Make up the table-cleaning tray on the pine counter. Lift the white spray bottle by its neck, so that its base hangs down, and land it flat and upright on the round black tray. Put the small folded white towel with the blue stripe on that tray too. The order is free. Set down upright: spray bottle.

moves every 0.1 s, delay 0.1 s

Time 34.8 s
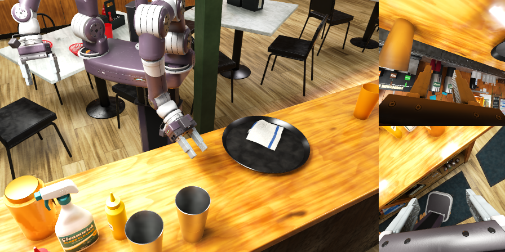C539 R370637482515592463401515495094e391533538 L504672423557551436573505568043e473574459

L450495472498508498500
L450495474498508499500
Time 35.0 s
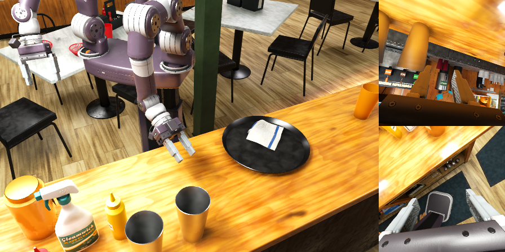C539 R370637482515592463401515495094e391533538 L491670416553549431578504563043e462574461

L450495475498509498500
L450494476498509498500
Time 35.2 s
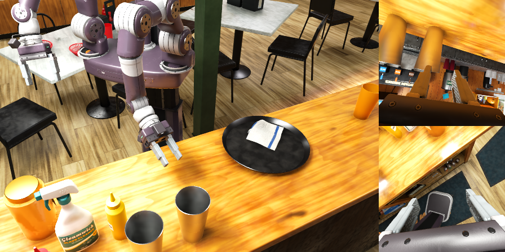C539 R370637482515592463401515495094e391533538 L482669412551547428580505559043e459574462

L449494477498508498500
L448494478497508498500
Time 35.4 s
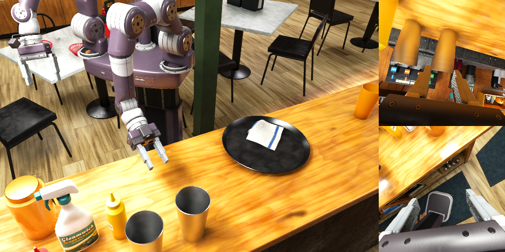C539 R370637482515592463401515495094e391533538 L471668407547546424584504554043e454575463

L447495480497508498500
L447495481498508498500
